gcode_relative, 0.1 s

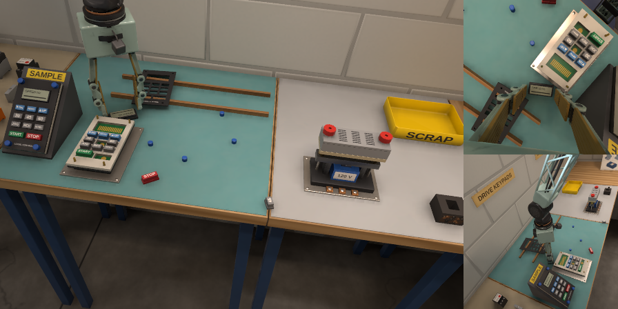R 737 -87 51, 0 0 -100, -50 86 0, 79. Camera -35 -448 669, 71 5 -70, 13 -99 6

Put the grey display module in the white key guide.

G91 G1 X0.0 Y0.1 Z-4.4
